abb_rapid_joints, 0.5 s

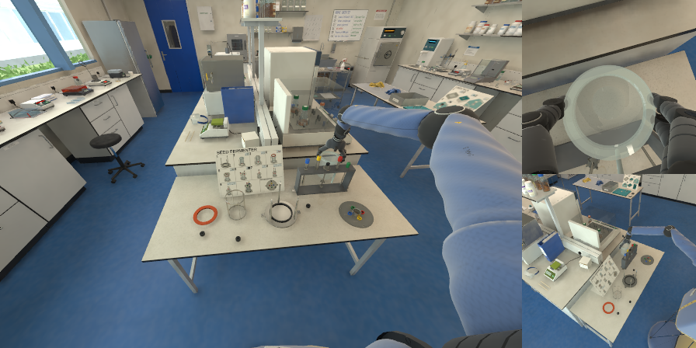R joints 93 41 -115 53 -57 4 -142, 1047 -588 963, 30 -11 -95, -36 -93 -1, 128, tips 0 -77 178, 15 74 179, -15 73 178. Torso joints 812. Base. Camera 145 -19 1637, 76 -9 -65, -12 -99 0
MoveAbsJ [92.7,40.6,-114.7,53.5,-56.7,3.6,-141.7], vmax, fine, tool0;
g_MoveTo 127.9;
Set_thumb [0.0,-77.0,177.5];
Set_index [15.2,74.0,178.5];
Set_middle [-15.2,72.7,178.5];
Set_torso [812.4];
Set_base [0.0,0.0,0.0];

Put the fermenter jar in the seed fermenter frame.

MoveAbsJ [100.9,41.6,-114.1,55.9,-64.7,4.7,-142.2], vmax, fine, tool0;
g_MoveTo 112.7;
Set_thumb [0.0,-48.9,180.0];
Set_index [15.2,50.0,180.6];
Set_middle [-15.2,50.2,180.6];
Set_base [-0.1,0.1,0.0];
